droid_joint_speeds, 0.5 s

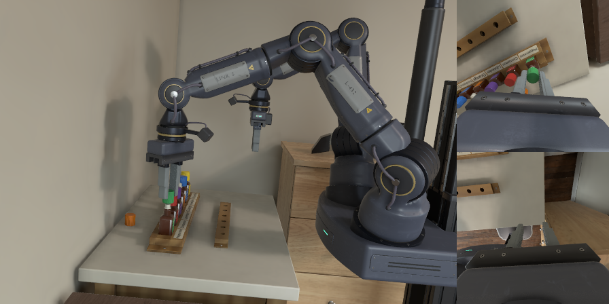R joints -37 6 -43 115 -19 61 4, 359 -283 173, 0 0 -100, 0 -100 0, 40. L joints -35 54 -49 73 19 67 142, 570 158 120, 0 0 -100, 51 86 0, 25. Torso joints 497. Base. Camera 434 1077 383, 1 -99 -17, -100 -2 8

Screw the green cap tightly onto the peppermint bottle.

[0.00, 0.00, 0.00, 0.00, 0.00, 0.00, 0.00, 0.64, 0.03, 0.05, 0.03, 0.04, 0.03, -0.10, -0.02, 0.86, 0.000, 0.000, 0.000, 0.000]
